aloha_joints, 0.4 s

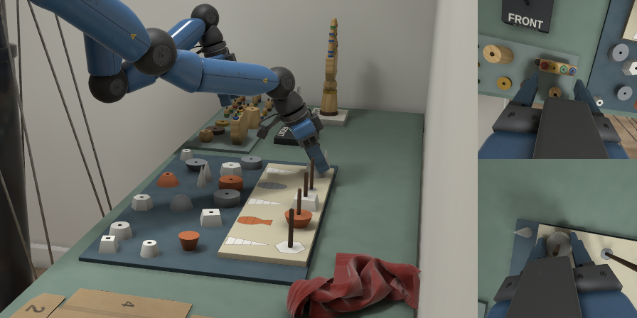R joints -41 45 34 -12 -54 26, 624 205 810, 44 16 -88, 34 -94 0, 50. L joints 48 -4 127 14 -110 -42, 348 437 895, 31 0 -95, -1 -100 0, 72. Torso joints 666. Base. Camera 789 -1463 1382, -20 93 -32, 98 22 1
[0.837, -0.069, 2.215, 0.247, -1.924, -0.732, 0.76, -0.711, 0.792, 0.594, -0.208, -0.936, 0.449, 0.53, 0.666, 0.000, 0.000, 0.000]

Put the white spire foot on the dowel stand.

[0.837, -0.068, 2.214, 0.247, -1.924, -0.732, 0.76, -0.711, 0.792, 0.593, -0.208, -0.935, 0.448, 0.70, 0.666, 0.000, 0.000, 0.000]
